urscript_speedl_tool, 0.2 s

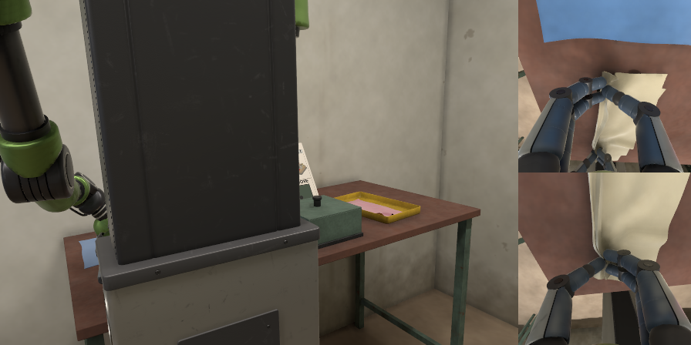R -354 450 854, 1 100 0, 89 -1 45, 0, tips 0 -7 142, 12 7 145, -12 7 144. L -433 451 1016, -1 100 0, 89 1 45, 0, tips 0 5 142, 12 -6 144, -12 -5 144. Base. Camera 474, -1 20 98, 100 4 0

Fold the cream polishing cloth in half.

speedl(in_tool([-0.002, -0.005, -0.006, 0.00, 0.00, 0.00]), a=5) # right
rq_move(255) # right
set_thumb([0.000, -0.015, 0.012]) # right
set_index([0.000, 0.013, 0.006]) # right
set_middle([0.000, 0.015, 0.010]) # right
speedl(in_tool([0.001, -0.004, -0.006, 0.00, 0.00, 0.00]), a=5) # left
rq_move(254) # left
set_thumb([0.000, 0.014, 0.010]) # left
set_index([0.000, -0.009, 0.007]) # left
set_middle([0.000, -0.012, 0.009]) # left
set_base([0.000, 0.000, 0.00])
